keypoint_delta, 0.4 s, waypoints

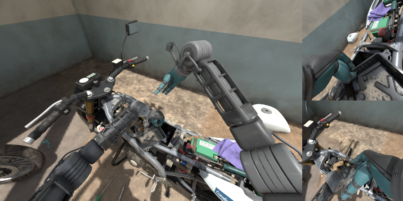R 39 340 411, -63 74 -24, 30 52 80, 96, tips 15 -11 123, 21 105 125, 4 106 125, -12 105 122. L 42 634 422, 0 100 1, -91 0 -42, 0, tips 17 -42 121, 22 -54 124, 5 -55 124, -12 -55 122. Base. Camera 1422, 0 70 72, 100 0 0

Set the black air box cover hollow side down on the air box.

R503486500491480501481490485t500502501i500499501m500498501r500499500 L495417491503499500503499500t502479490i498515494m500505498r500502499 B499500500
